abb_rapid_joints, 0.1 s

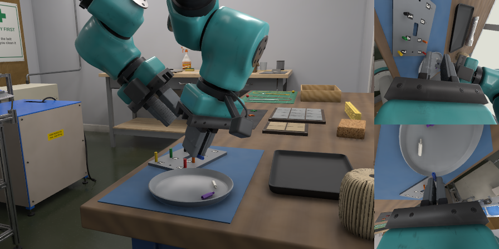R joints -17 51 82 5 50 -55, 681 -23 63, -7 39 -92, -93 31 20, 5. L joints -12 43 89 30 26 -2, 716 55 108, 36 -58 -73, 12 -75 66, 22. Camera 249 -349 224, 77 60 -22, 62 -79 -2
T_ROB_R: MoveAbsJ [-17.1,51.0,82.0,5.1,50.2,-54.8], vmax, fine, tool0;
T_ROB_R: g_MoveTo 4.8;
T_ROB_L: MoveAbsJ [-12.1,43.4,88.6,29.7,26.1,-1.5], vmax, fine, tool0;
T_ROB_L: g_MoveTo 21.9;

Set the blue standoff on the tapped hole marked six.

T_ROB_R: MoveAbsJ [-16.0,51.6,79.9,8.7,51.7,-35.9], vmax, fine, tool0;
T_ROB_R: g_MoveTo 0.0;
